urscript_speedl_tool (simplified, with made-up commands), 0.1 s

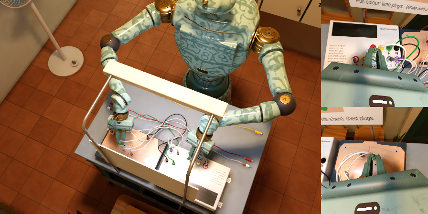R -255 1311 439, -10 74 -66, -99 -1 13, 12. L 70 1290 347, -36 75 -55, -82 3 57, 12. Base. Camera 1429, -5 91 42, 100 5 0

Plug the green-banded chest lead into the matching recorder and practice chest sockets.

right: speedl(in_tool([-0.070, -0.016, 0.026, 0.00, 0.00, 0.00]), a=5)
right: rq_move(254)
left: speedl(in_tool([-0.088, 0.016, 0.010, 0.00, 0.00, 0.00]), a=5)
left: rq_move(254)
set_base([0.000, 0.000, 0.00])
